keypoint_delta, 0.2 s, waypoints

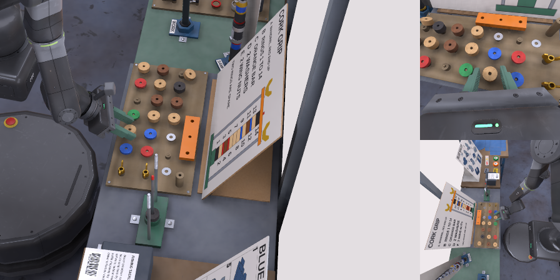R -110 1373 1083, 70 70 11, 17 -1 -99, 42. Base. Camera 1402, 6 79 61, 100 -7 0

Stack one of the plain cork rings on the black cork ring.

R500504500 B500500500
